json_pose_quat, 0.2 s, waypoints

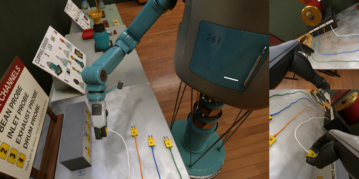R 498 -228 76, 5 -6 -100, 72 69 0, 19, tips 15 29 124, 20 63 125, 5 63 125. L 428 221 245, 0 0 -100, -100 0 0, 96, tips 15 12 123, 21 -106 124, 4 -106 125. Base. Camera 595 96 600, -46 -53 -72, -69 72 -9
{"right": {"position": [0.498, -0.228, 0.076], "rotation": [0.033, 0.392, 0.919, -0.016], "gripper": 0.019, "thumb": [0.015, 0.029, 0.124], "index": [0.020, 0.063, 0.125], "middle": [0.005, 0.063, 0.125]}, "left": {"position": [0.428, 0.221, 0.245], "rotation": [0.000, -0.707, 0.707, 0.000], "gripper": 0.096, "thumb": [0.015, 0.012, 0.123], "index": [0.021, -0.106, 0.124], "middle": [0.004, -0.106, 0.125]}, "base": [0.000, 0.000, 0.000]}

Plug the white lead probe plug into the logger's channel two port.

{"right": {"position": [0.513, -0.234, 0.061], "rotation": [0.031, 0.306, 0.951, -0.011], "gripper": 0.004, "thumb": [0.018, 0.057, 0.113], "index": [0.020, 0.046, 0.119], "middle": [0.004, 0.054, 0.121]}}
